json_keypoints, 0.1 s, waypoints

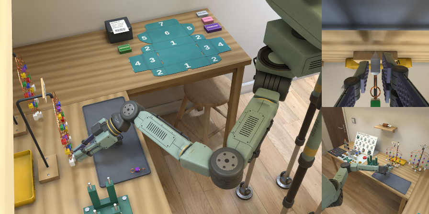R 906 -72 50, 86 1 -51, -1 100 1, 19. Base. Camera 813 715 983, -19 -68 -71, -95 30 -4
{"arm": {"points": [802.4, -73.1, 110.8, 906.1, -91.8, 49.9, 905.8, -52.4, 50.1]}, "base": [0.0, 0.0, 0.000]}

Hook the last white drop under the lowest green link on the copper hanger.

{"arm": {"points": [801.7, -72.8, 109.8, 906.0, -92.3, 50.3, 905.8, -52.0, 50.4]}, "base": [-0.3, 0.0, 0.000]}
